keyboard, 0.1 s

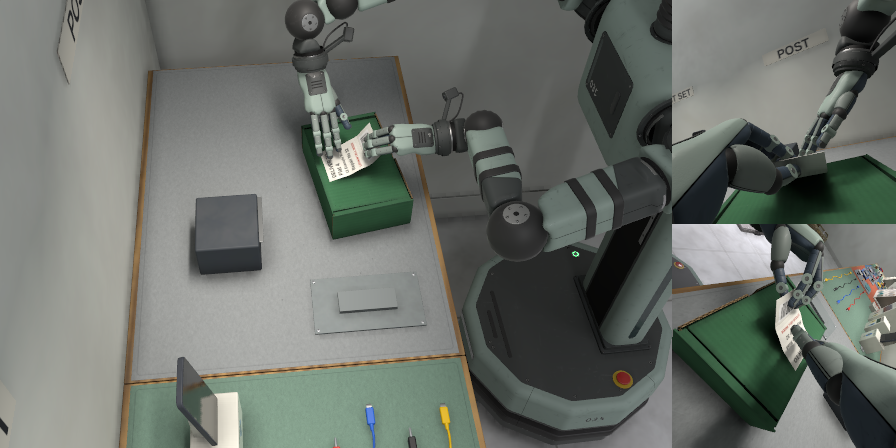R -19 1040 1056, -4 99 17, 26 17 -95, 24, tips 47 87 63, 23 119 84, 3 128 86, -15 122 82. L 71 1020 983, -77 57 29, 63 59 51, 0, tips 13 -36 103, 18 -44 105, 3 -50 104, -10 -52 102. Base. Camera 1935, 1 79 61, 100 -1 0

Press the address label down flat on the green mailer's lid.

R> f6 w1 L> d1 f3
